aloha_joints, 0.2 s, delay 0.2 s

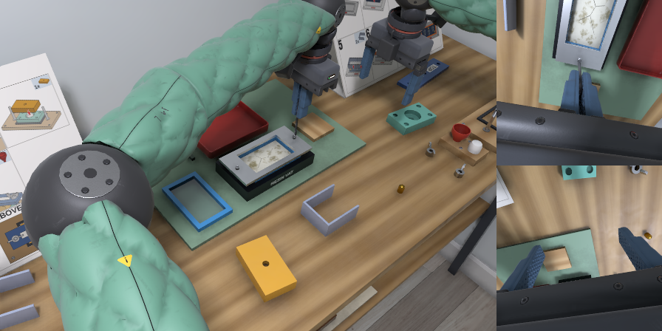R joints 108 70 -95 104 98 -99 -55, 718 -489 138, 0 0 -100, -100 -1 0, 100. L joints 104 -3 -94 72 -76 90 -15, 773 -302 122, 0 0 -100, 100 2 0, 4. Torso joints 453. Base. Camera 302 246 667, 53 -48 -70, -63 -78 6
[1.813, -0.055, -1.636, 1.251, -1.324, 1.566, -0.255, 0.03, 1.884, 1.215, -1.664, 1.821, 1.716, -1.728, -0.965, 0.91, 0.453, 0.000, 0.000, 0.000]

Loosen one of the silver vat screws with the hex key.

[1.774, -0.051, -1.582, 1.256, -1.380, 1.607, -1.142, 0.00, 1.884, 1.215, -1.665, 1.821, 1.716, -1.727, -0.965, 0.91, 0.453, 0.000, 0.000, 0.000]
